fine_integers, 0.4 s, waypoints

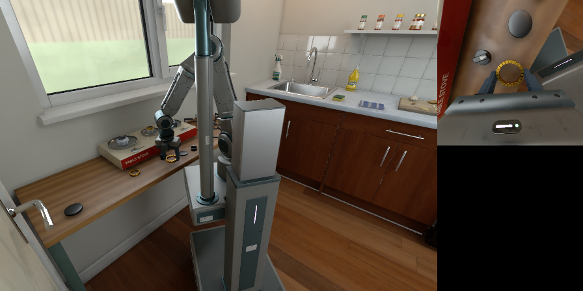R 231 269 38, 15 -6 -99, -41 -91 -1, 59. Base. Camera -701 273 605, 85 -23 -48, -26 -97 0
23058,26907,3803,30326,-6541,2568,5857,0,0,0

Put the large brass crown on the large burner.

30507,38127,11856,31419,826,2711,4982,5,0,0
